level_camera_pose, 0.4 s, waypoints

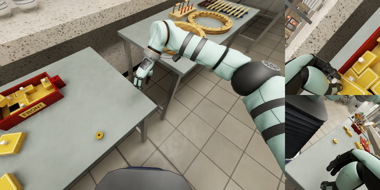R 2 380 307, 0 100 0, -74 0 -68, 22, tips 13 22 104, 20 57 105, 5 57 105. L -602 362 251, -1 100 0, 68 1 -73, 6, tips 13 -29 104, 21 -46 105, 5 -49 105. Base. Camera 472, -1 83 56, 100 1 0
R501595327500600500426500432022t500500500i500500500m500500500 L350591313499600500568501427006t500500500i500500500m500500500 B500500500

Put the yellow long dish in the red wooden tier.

R500595327500600500426500432022 L352593301499600500539500408000t501494498i499503499m500504498
